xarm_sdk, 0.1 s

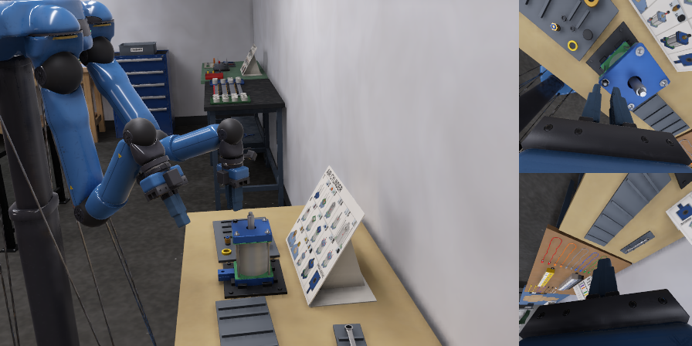R 383 -469 332, 40 -33 -86, 64 77 0, 0. L 504 -127 227, 0 0 -100, 59 -80 1, 19. Base. Camera 504 -1656 843, 5 95 -32, 100 -6 -3
right.set_servo_cartesian([383.0, -468.8, 332.4, 179.8, 30.8, 140.1])
right.set_gripper_position(0)
left.set_servo_cartesian([504.2, -127.2, 227.5, 179.7, 0.0, 36.4])
left.set_gripper_position(173)
base.move(0.0, 0.0, 0.0)

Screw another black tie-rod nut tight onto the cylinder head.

right.set_servo_cartesian([384.2, -463.3, 329.8, 180.4, 30.6, 141.2])
right.set_gripper_position(2)
left.set_servo_cartesian([502.9, -121.2, 228.5, 178.8, -0.3, 37.4])
base.move(0.0, 0.2, 0.0)
